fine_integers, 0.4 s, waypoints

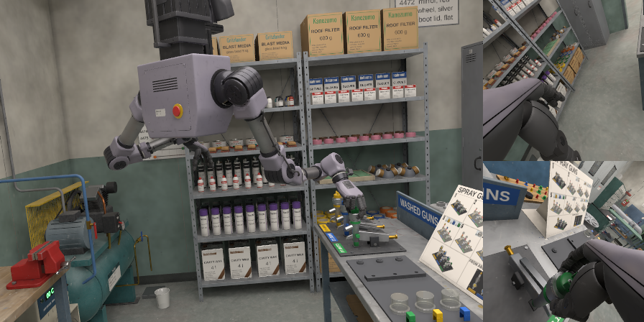R 495 -374 142, 2 0 -100, -43 -90 0, 39, tips 14 19 124, 23 72 125, 5 73 125, -12 43 55, -28 40 51. L 400 362 323, 0 0 -100, -100 0 0, 96, tips 15 12 123, 26 -105 124, 5 -106 125, -16 -106 122, -40 -102 103. Base. Camera -932 -1012 583, 76 64 -13, 64 -77 -8
49505,-37366,14215,30652,-6877,250,3886,1366,1870,12414,2276,7238,12547,500,7274,12527,-1178,4276,5527,-2771,3998,5057,40048,36218,32283,-22208,22205,0,9600,1502,1198,12309,2592,-10542,12444,500,-10619,12530,-1612,-10633,12168,-3972,-10202,10318,0,0,0

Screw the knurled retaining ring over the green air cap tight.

49376,-37359,14315,28064,-14124,-7,2396,1604,3654,12092,2190,6374,12326,500,6390,12215,-1167,4280,5518,-2750,4005,5049,40070,36186,32295,-22209,22216,2,9600,1502,1196,12310,2592,-10541,12444,500,-10617,12530,-1612,-10633,12169,-3972,-10202,10319,8,11,0
